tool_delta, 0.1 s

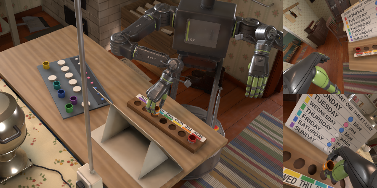R 117 1169 1201, -1 100 1, -76 0 -65, 28, tips 15 26 124, 24 67 125, 6 70 125, -10 43 56, -22 42 51. L 493 977 1163, 0 100 0, 26 0 96, 96, tips 15 12 123, 21 -106 124, 4 -106 125, -13 -107 122, -28 -104 102. Base. Camera 1262, 3 67 74, 100 -4 0

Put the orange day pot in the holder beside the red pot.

R552488500500500496485t502516496i499494498m500494498r500500500l501499501 L500500500500500500500
